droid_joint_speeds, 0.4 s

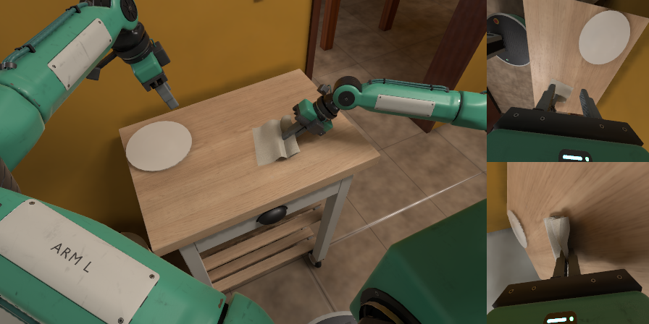R joints 52 33 -66 90 77 -49 -117, 652 -46 906, 25 66 -71, -24 -67 -71, 4. L joints 110 41 -109 80 117 -79 -55, 684 246 1155, 0 -25 -97, 100 1 0, 50. Torso joints 711. Camera 92 293 1620, 58 -20 -79, -40 -91 -6

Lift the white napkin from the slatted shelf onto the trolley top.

[0.01, 0.06, 0.02, 0.06, 0.03, -0.03, 0.02, 0.85, -0.08, -0.04, 0.04, -0.10, 0.02, -0.05, -0.26, 0.55, 0.000]
